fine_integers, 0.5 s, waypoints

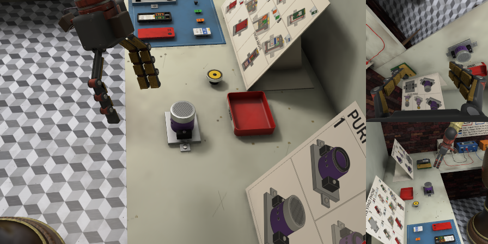R 570 79 203, 31 -31 -90, 35 92 -20, 122. Camera 685 -404 703, -3 66 -75, 100 7 2
56959,7897,20277,4379,27114,-3712,12160

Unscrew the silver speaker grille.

60892,14809,16136,14743,25871,-484,8166
